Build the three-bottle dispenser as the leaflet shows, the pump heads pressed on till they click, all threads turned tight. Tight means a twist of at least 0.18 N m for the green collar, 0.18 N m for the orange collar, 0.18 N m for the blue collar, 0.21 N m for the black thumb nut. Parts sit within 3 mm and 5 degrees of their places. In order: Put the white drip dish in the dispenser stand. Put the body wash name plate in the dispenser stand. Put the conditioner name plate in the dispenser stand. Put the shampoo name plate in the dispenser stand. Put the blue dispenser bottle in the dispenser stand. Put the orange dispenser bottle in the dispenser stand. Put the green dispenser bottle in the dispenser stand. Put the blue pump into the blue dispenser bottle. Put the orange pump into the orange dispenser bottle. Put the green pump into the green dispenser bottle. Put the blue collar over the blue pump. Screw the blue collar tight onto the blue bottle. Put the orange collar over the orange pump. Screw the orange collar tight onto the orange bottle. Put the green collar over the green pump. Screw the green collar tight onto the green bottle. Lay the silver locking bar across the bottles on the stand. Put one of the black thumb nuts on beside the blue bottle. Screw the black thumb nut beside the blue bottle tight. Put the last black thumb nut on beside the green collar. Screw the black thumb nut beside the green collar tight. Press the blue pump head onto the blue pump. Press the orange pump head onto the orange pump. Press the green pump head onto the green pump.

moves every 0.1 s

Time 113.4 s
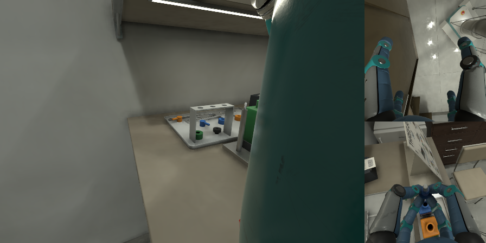C522 R576491352579560516473556422013t500485623i515500623m500511622r489500622e595428318 L392486174500600500548500587126t500573623i573500623m500427623r427500623e422451111 E440520

R499504498501502500500i485497493m502488494r510497495
Ri485497492m502488493r510497494
Ri485497492m502488493r510497494
Rt500511494i485497492m502488493r510497495
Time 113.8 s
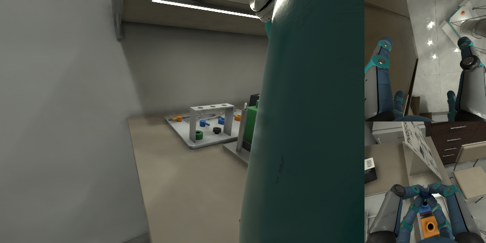C522 R576492352579559515472557422013t500485623i515500623m500511622r489500622e594428319 L392486174500600500548500587126t500573623i573500623m500427623r427500623e422451111 E440520

R501500500499500502500i485497492m502488493r510497495
R502501501498500505500i485497492m502488493r510497495
R502505501497500505500i485497492m502488493r510497495
R501511500i485497492m502488493r509497495
